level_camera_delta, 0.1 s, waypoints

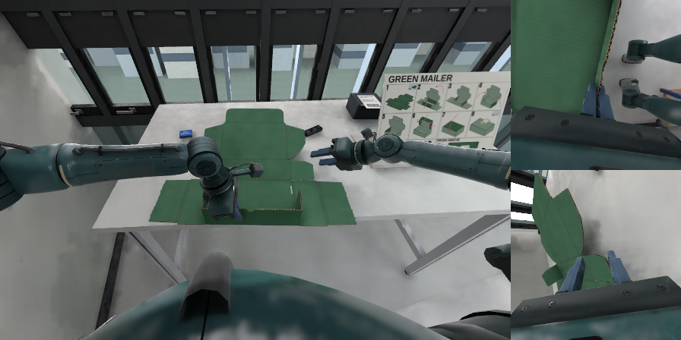R 209 460 494, -62 61 50, 70 71 -1, 41. L -46 462 282, 24 97 0, -2 0 -100, 3. Base. Head -10 46. Camera 515, 0 72 69, 100 0 0

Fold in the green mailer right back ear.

R493513497500500500500 L500500500500500500497 B500500500 E501498
